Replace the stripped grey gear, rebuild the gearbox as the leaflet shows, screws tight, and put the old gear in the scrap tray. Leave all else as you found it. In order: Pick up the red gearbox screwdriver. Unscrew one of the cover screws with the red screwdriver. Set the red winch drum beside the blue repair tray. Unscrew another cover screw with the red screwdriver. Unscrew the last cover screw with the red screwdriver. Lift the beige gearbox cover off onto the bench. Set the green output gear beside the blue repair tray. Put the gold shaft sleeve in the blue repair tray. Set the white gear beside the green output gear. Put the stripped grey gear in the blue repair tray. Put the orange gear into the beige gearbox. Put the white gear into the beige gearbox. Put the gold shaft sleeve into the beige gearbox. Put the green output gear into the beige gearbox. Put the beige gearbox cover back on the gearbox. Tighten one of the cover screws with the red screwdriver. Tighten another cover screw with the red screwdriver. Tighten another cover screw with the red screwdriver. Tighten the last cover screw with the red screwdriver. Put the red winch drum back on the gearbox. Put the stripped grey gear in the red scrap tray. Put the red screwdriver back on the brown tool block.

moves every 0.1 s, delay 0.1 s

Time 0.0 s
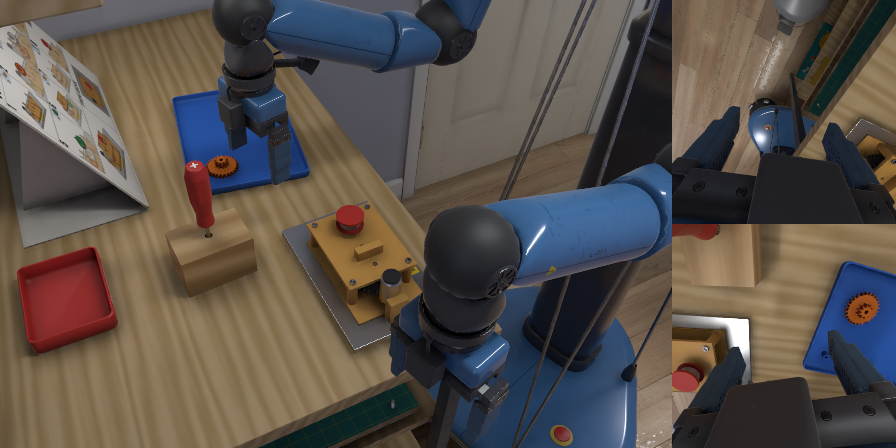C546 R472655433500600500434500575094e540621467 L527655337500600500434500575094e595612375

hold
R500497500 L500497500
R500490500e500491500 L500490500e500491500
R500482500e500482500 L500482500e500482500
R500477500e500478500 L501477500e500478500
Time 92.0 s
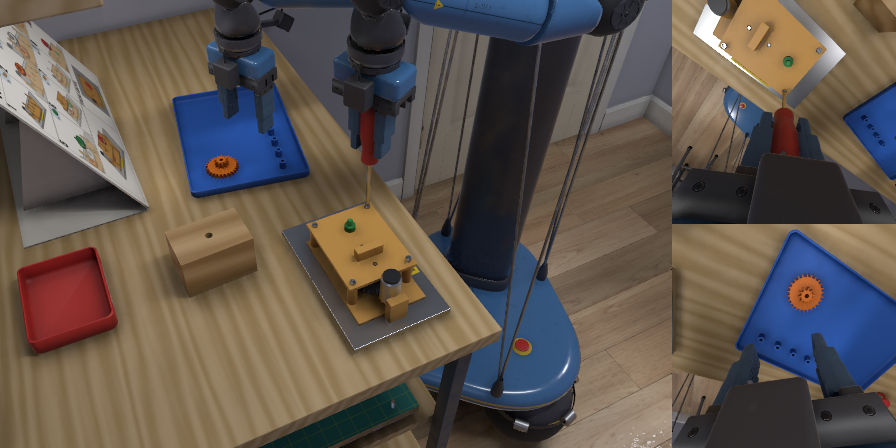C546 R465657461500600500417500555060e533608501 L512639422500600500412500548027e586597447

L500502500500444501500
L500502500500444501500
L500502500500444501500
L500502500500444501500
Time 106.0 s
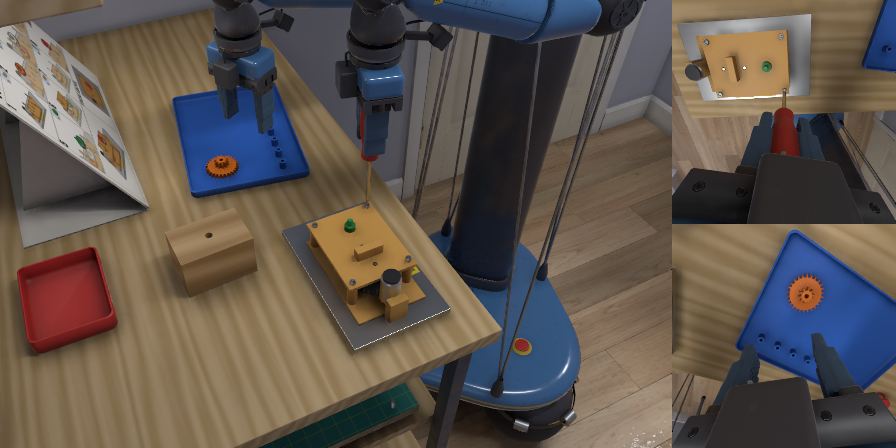C546 R465657461500600500417500555060e533608501 L512637422500600500490500599027e586597447

L500500500500556500500
L500500500500556500500
L500500500500556500500
L500500500500557500500
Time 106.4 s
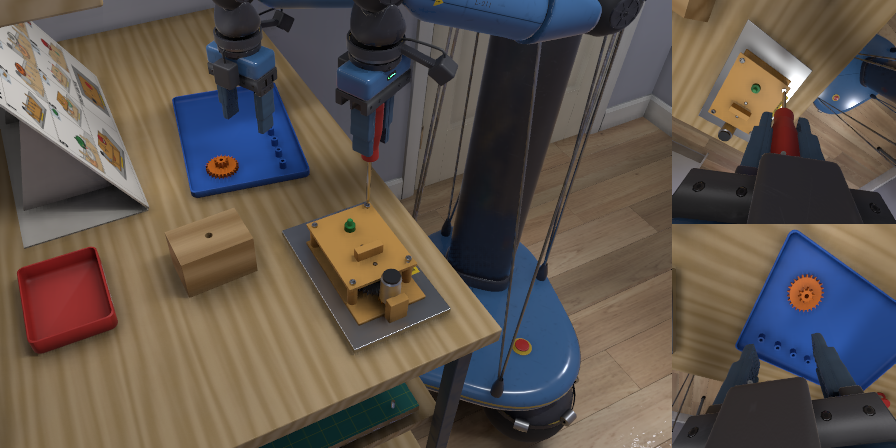C546 R465657461500600500417500555060e533608501 L512638422500600500569500572027e586597447

L500501500500557500500
L499503500500552501500
L500504500500528501500
L501503500500503500500
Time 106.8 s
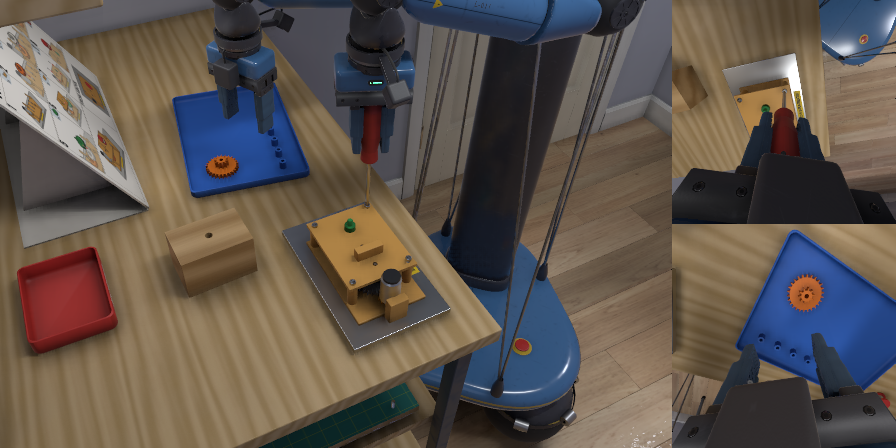C546 R465657461500600500416500555060e533608501 L512639422500600500600500502027e586597447

L500503500500489500500
L500503500500481500500
L500502500500466500500
L500502500500451500500
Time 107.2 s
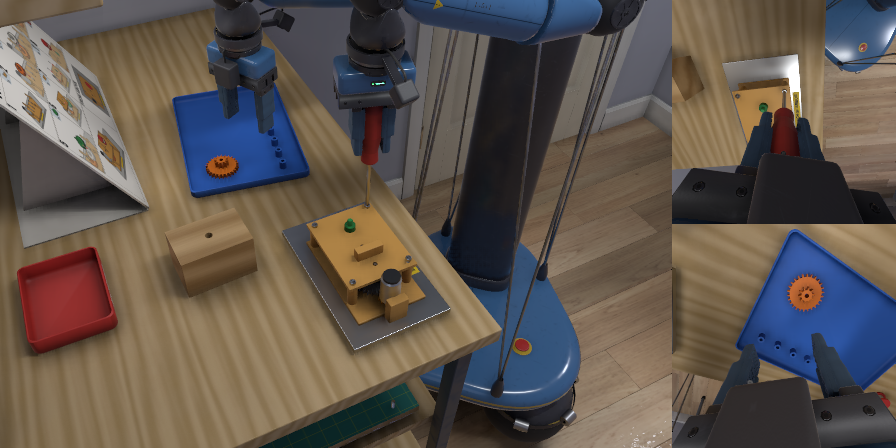C546 R465657461500600500416500555060e533608501 L512639422500600500597500523027e586597447

L500502500500445500500
L500502500500445501500
L500502500500444501500
L500502500500444500500
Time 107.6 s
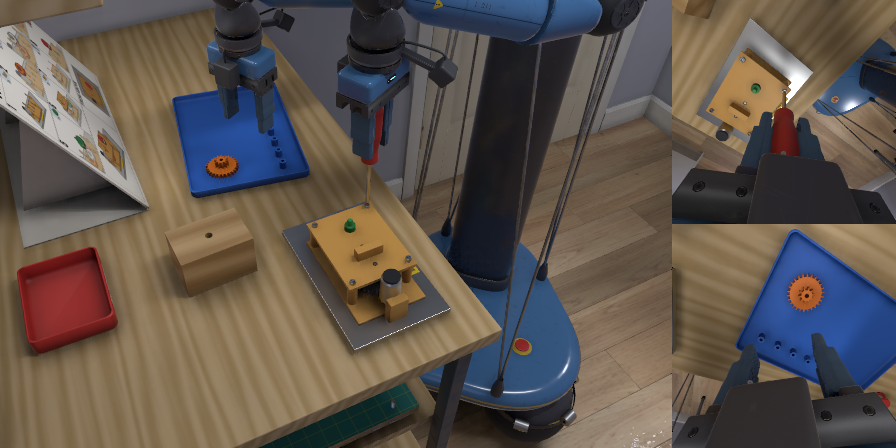C546 R465657461500600500416500555060e533608501 L512639422500600500550500587027e586597447

L500502500500444500500
L500502501500444501500
L500502501500444501500
L500502500500445501500
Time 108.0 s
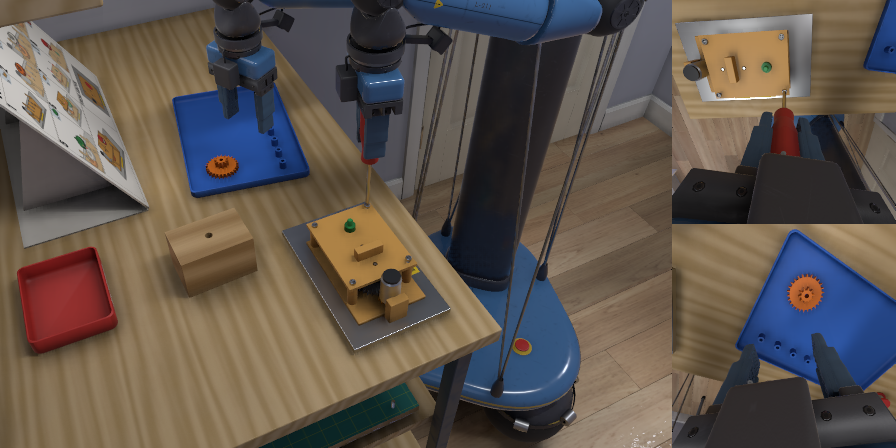C546 R465657461500600500416500555060e533608501 L512639422500600500468500595027e586597447

L500502500500445500500
L499502500500444500500
L500502500500444501500
L500502500500444501500
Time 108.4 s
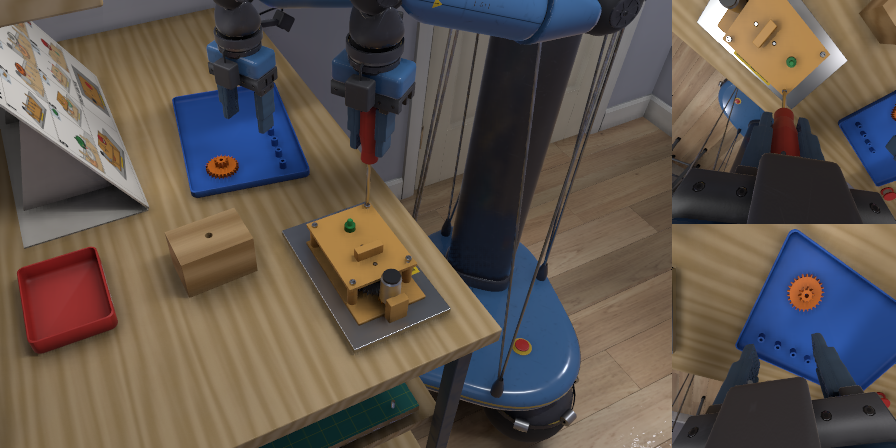C546 R465657461500600500417500555060e533608501 L512639422500600500408501539027e586597447

L500502500500444501500
L499502500500444501500
L499502500500444501500
L499502500500444501500
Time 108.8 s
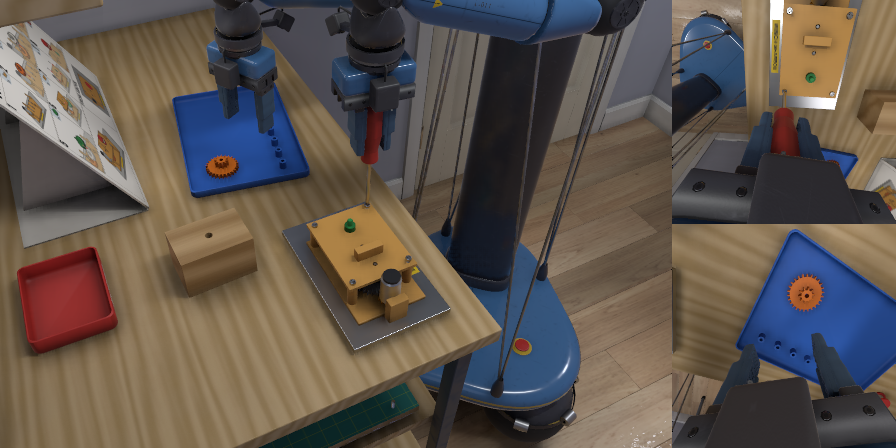C546 R465657461500600500417500555060e533608501 L512639422500600500410500457027e586597447

L500502499500444501500
L500502499501444501500
L500502499500444501500
L499502500500448500500
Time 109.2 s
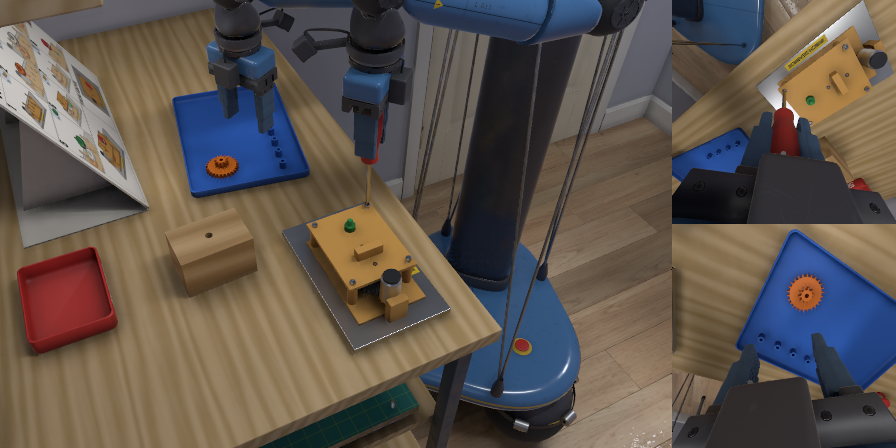C546 R465657461500600500417500555060e533608501 L512639422500600500473500404027e586597447

L500502500500467500500
L500502500
hold
hold
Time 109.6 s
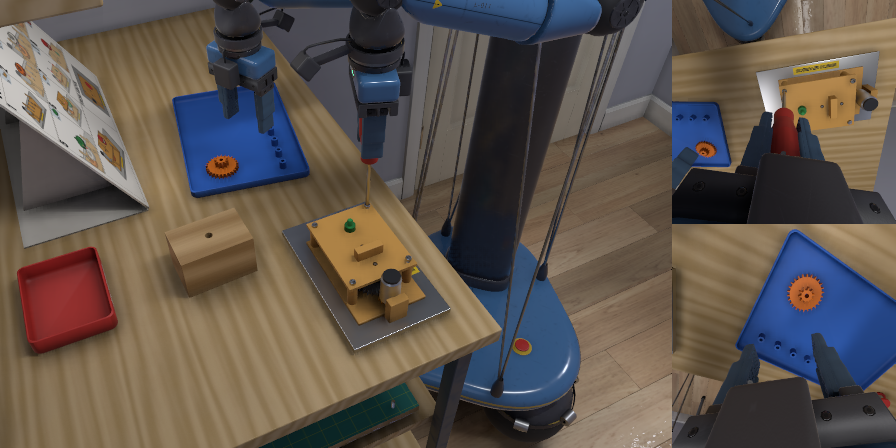C546 R465657461500600500417500555060e533608501 L512639422500600500511500401027e586597447

L500498500500502500500
L500495500500508500500
L500495500500527500500
L500497501500547500500
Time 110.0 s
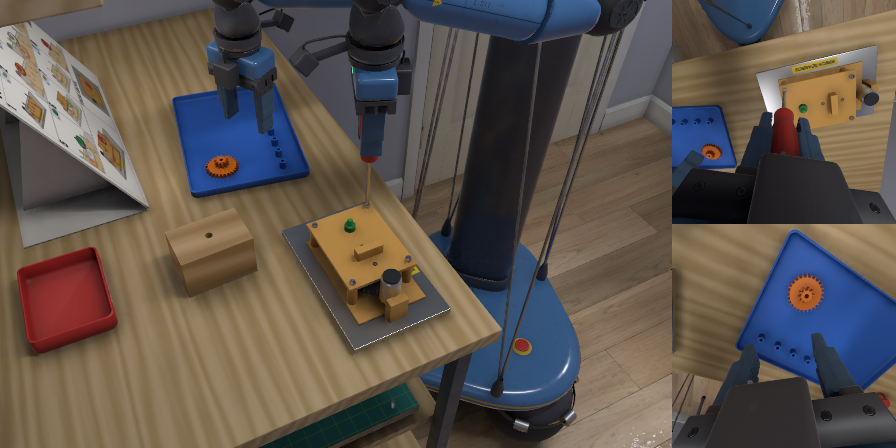C546 R465657461500600500417500555060e533608501 L512638422500600500500500400027e586597447

L500499501500555500500
L500499501500556500500
L500500500500557500500
L500500500500557500500
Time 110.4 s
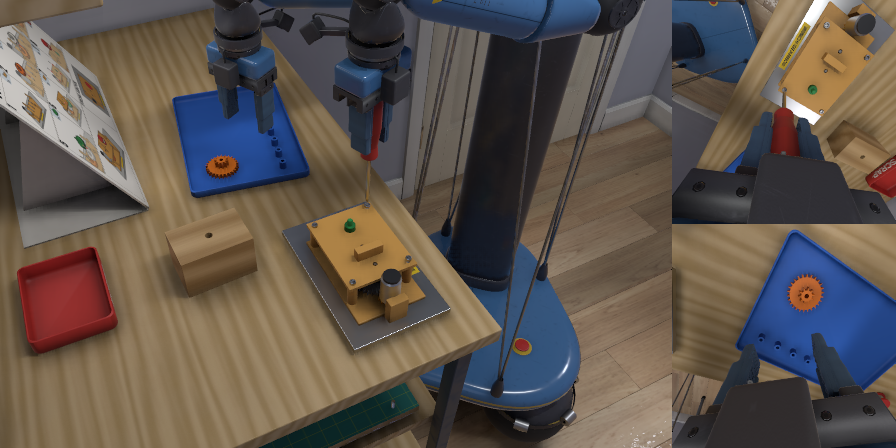C546 R465657461500600500417500555060e533608501 L512637422500600500425500434027e585597447

L501500500500557500500
L501499500500556500500
L501499500500556500500
L501500500500556500500
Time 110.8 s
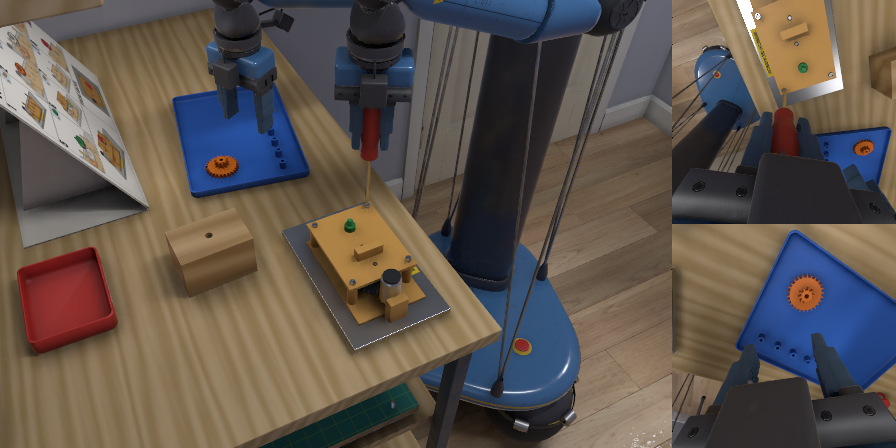C546 R465657461500600500417500555060e533608501 L512637422500600500401500515027e586597447

L501500500500556500500
L500500500500557500500
L500500500500557500500
L500499500499556500500
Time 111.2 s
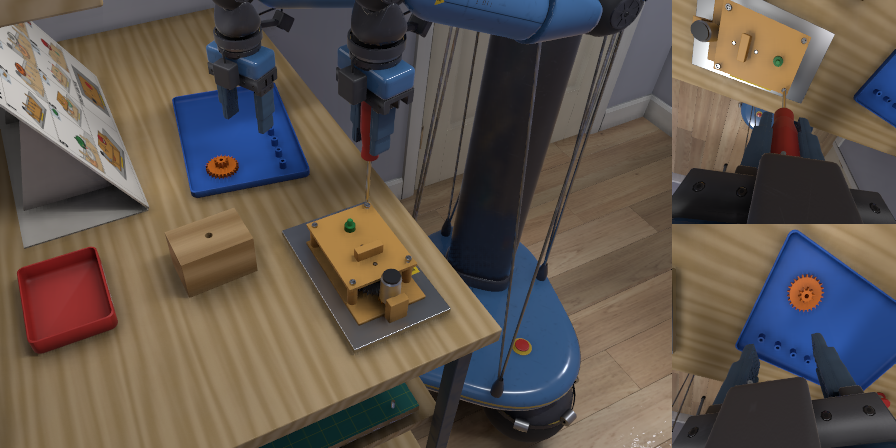C546 R465657461500600500417500555060e533608501 L512637422500600500448500586027e586597447

L501499500499556500500
L501500500500557499500
L500500499500557499500
L500499499500556500500
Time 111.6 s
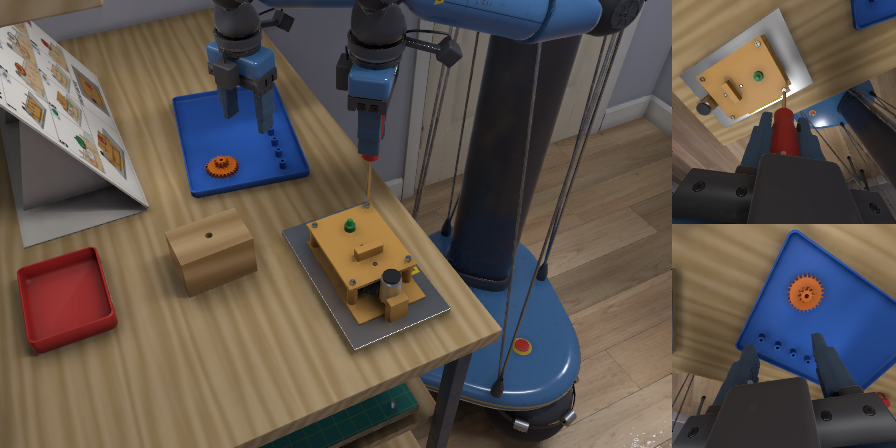C546 R465657461500600500417500555060e533608501 L512637422500600500533500594027e586597447

L500500500500556500500
L500501500500556500500
L499502500500556500500
L499503500500552501500
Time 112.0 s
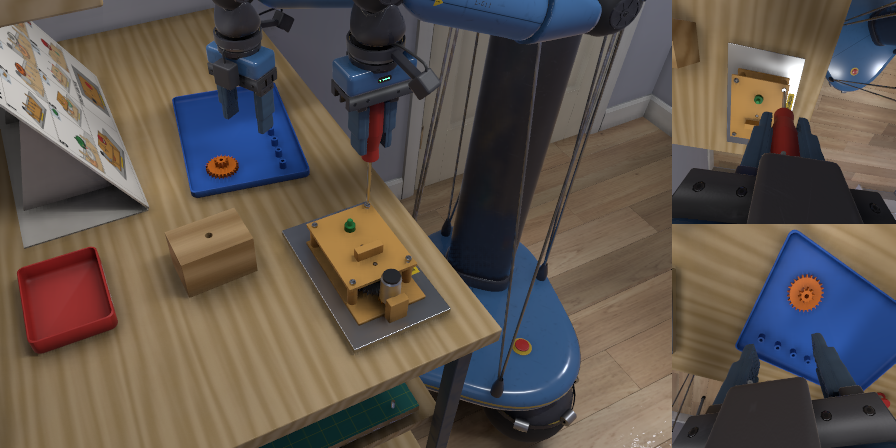C546 R465657461500600500417500555060e533608501 L512638422500600500593500536027e586597447

L500503500500529501500
L501503500500503500500
L500503500500489500500
L500503500500481500500
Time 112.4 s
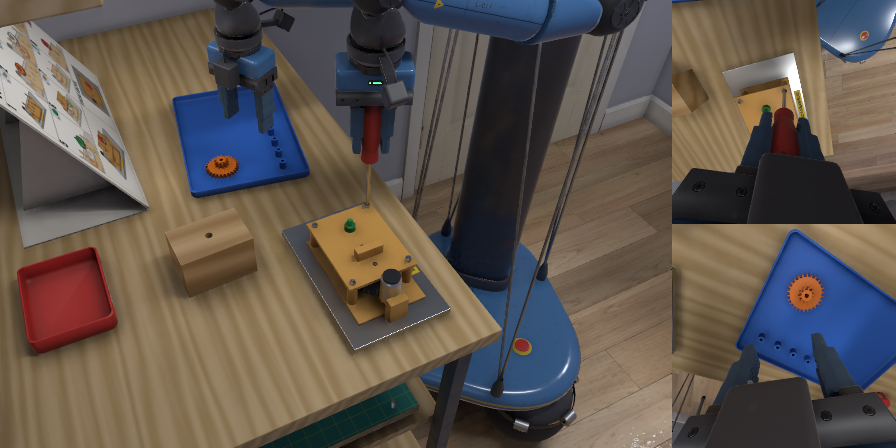C546 R465657461500600500417500555060e533608501 L512639422500600500600500505027e586597447

L500502500500466500500
L501502500500451500500
L501502500500445500500
L501502500500445500500
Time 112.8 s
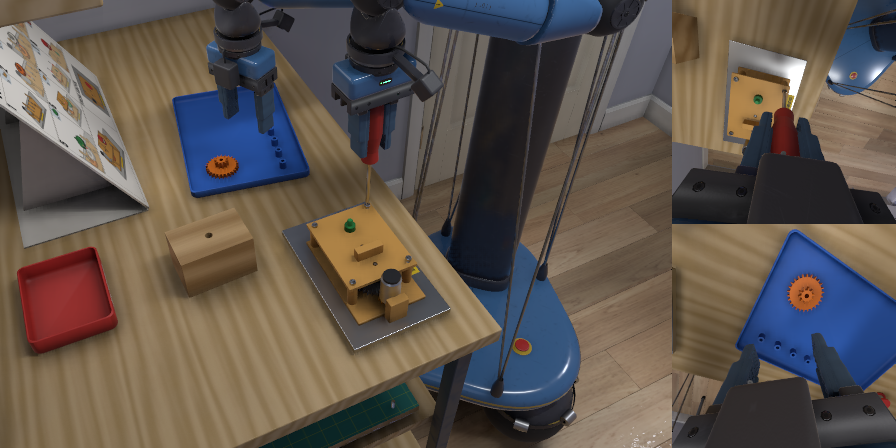C546 R465657461500600500417500555060e533608501 L512639422500600500581500559027e586597447

L500502501500444500500
L500502501500444500500
L500502501500444500500
L500502500500444500500
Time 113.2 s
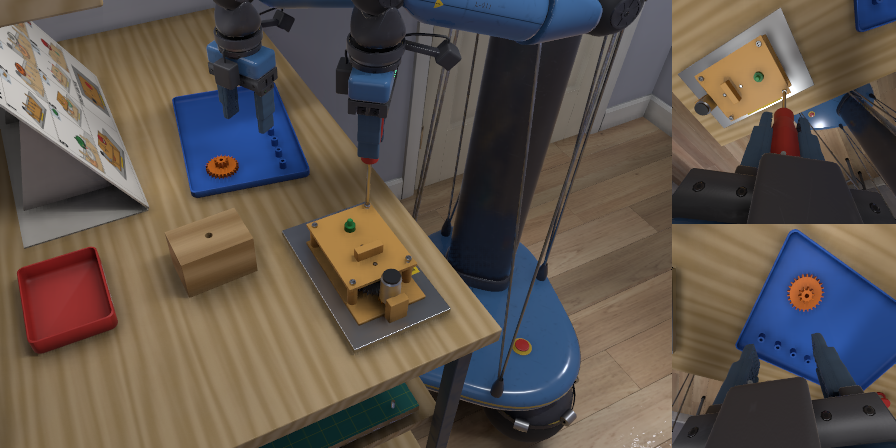C546 R465657461500600500417500555060e533608501 L512639422500600500510500600027e586597447

L500502500500444500500
L500502500500444501500
L500502501500445501500
L500502501500445501500
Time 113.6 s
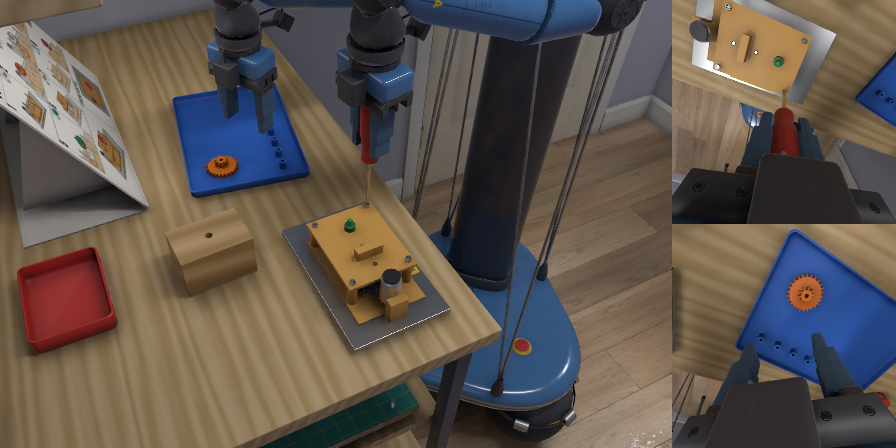C546 R465657461500600500417500555060e533608501 L512639422500600500432500573027e586597447

L500502500500444501500
L499502500501444500500
L499502500501444500500
L500502500500444501500
